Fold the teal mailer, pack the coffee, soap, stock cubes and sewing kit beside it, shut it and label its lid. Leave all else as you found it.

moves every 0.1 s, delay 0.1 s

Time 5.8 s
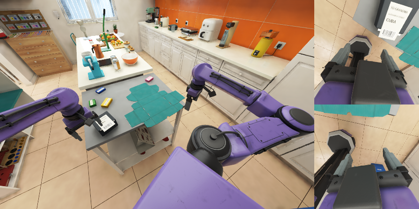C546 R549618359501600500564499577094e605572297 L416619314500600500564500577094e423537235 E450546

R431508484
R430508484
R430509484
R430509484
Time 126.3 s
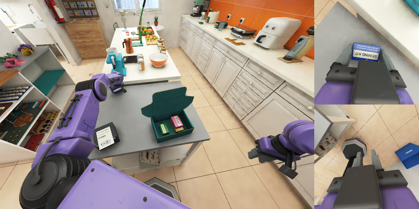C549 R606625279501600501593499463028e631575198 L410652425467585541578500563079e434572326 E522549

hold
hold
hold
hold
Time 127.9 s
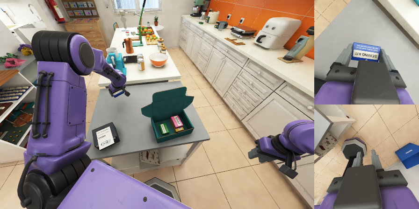C549 R606625279501600500593499463028e631575198 L426632390465585540574499567079e447528310 E522549

L524499426e541473460
L524500427e541477458
L525500428498501499500
L526500429
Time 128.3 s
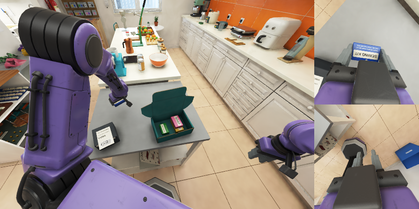C549 R606625279501600501593499463028e631575198 L434632365466585539575499567079e463517295 E522549

L528500432
L529500436498500499500
L529501445497496498500
L527501454496492496500
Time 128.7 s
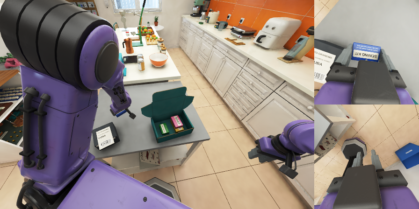C549 R606625279501600501593499463028e630575199 L442631347467586538575500566079e472514284 E522549

L526502461495489495500
L527502463495486494500
L536502459494482492500e479487488
L546501455493478490500
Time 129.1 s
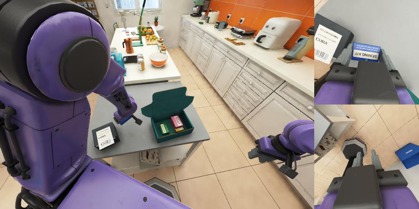C549 R606625279501600501593499463028e631575198 L450632335467589531567499575079e472511275 E522549

L556500456492477489500
L562500464492481490500
L566501478496498495500e500500502
L570501493501517501500e509504504
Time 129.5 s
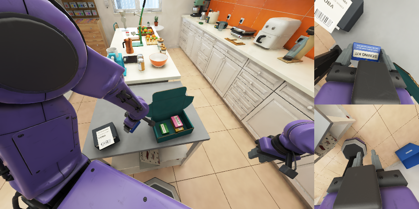C549 R606625279501600501593499463028e631575199 L466632323471594518548499587079e467508272 E522549

L573501507506532505500e516508508
L575501516509539507500e519512514
L577501522510542508500e518515520
L576503524510542508500e517518526
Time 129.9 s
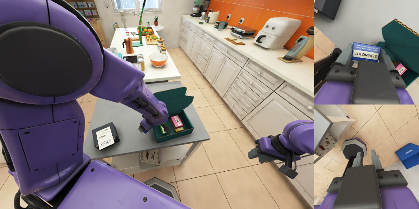C549 R606625279501600501593499463028e630575199 L487632324473591531572498569079e471510274 E522549

L570510523509538507500e519522530
L560520520507532505500e521527534
L542538513505522503500e523535540
L525552507e522542544
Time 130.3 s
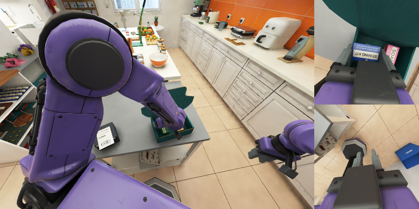C549 R606625279501600501593499463028e630575198 L509637331482585549594501534079e479519286 E522549

L511550503e516538538
L504537501e509529528
Le503516516
L500508499500500499510
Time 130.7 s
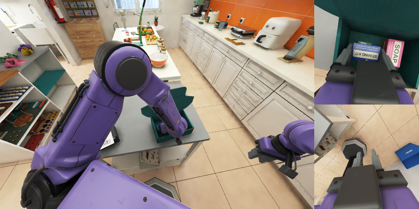C549 R606625279501600501593499463028e630575198 L512649332484585551595501530079e482527294 E522549

L500502499500500500507
hold
hold
hold
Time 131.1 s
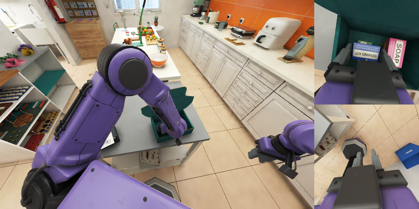C549 R606625279501600501593499463028e630575199 L512650332484585551595500530086e483529297 E522549

hold
hold
L501491494
L503481489
L506468481
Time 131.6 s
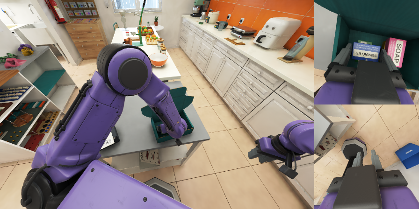C549 R606625279501600501593499463028e630575198 L512650331484585551596501530086e483529296 E522549

L508459476e482474483
L509452471e477471480
L509449470e474471480
L507447474500500500500e471473481
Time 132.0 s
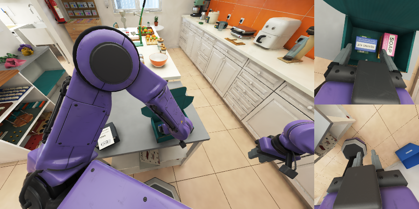C549 R606625279501600501593499463028e630575199 L515635323484585551596500530086e476519290 E522549

L505450481e471477484
L503463489
L501479495
hold
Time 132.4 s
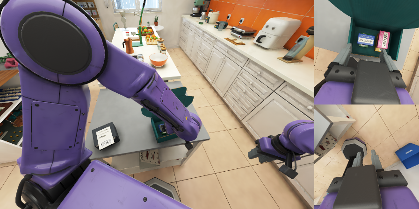C549 R606625279501600501593499463028e631575199 L516623318485585551596500529086e469514286 E522549

hold
hold
hold
B500500501
B498500507
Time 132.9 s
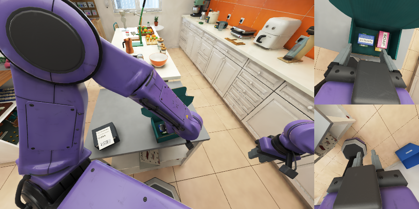C549 R606625279501600501593499463028e630575198 L516622318484585551596500529086e468513285 E522549

B494500520
B490500535
R498499500 L498499499 B486499549
L497499499 B483499561
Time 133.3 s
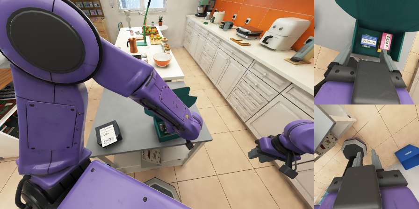C549 R606625279501600501593500463028e630575198 L516622318484585551596500530086e468513285 E522549

R498499501 B480499570
B478498576
L499500500 B477498580
R499500500 B477498580
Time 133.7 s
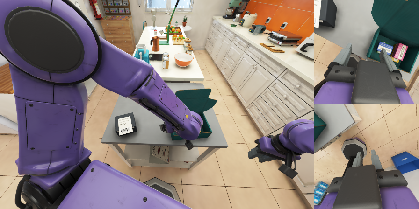C549 R606625279501600501593499463028e631575199 L516622318484585551596500530086e468513285 E522549

B477498576
B479499572
B481499564
R501500499 B484499554
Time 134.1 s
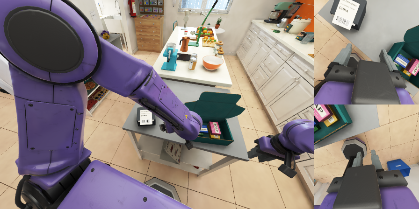C549 R606625279501600501593499463028e631575199 L516622318484585551596500530086e468513285 E522549

L502500500 B488499542
B492500527
B497500512
R502501499 L502500500
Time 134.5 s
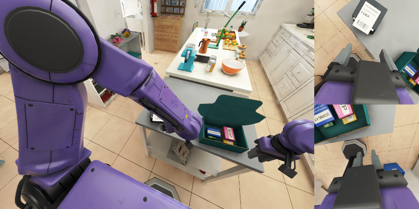C549 R606625279501600501593499463028e631575199 L516622318484585551596500529086e468513286 E522549

L502500500
hold
hold
R499499500
